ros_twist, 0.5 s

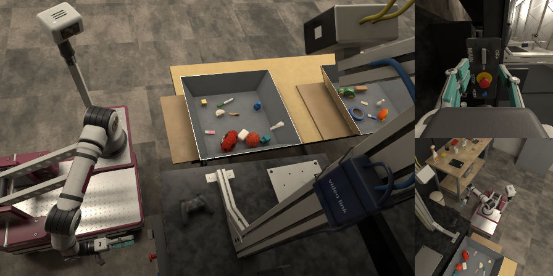R 339 -416 35, 100 0 1, -1 -2 100, 60. Camera 470 -651 1374, 23 45 -86, 96 -24 14

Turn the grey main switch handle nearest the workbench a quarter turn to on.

twist: {linear: {x: -0.006, y: 0.000, z: 0.000}, angular: {x: 0.00, y: 0.00, z: 0.00}}
gripper: {position: 0.060}
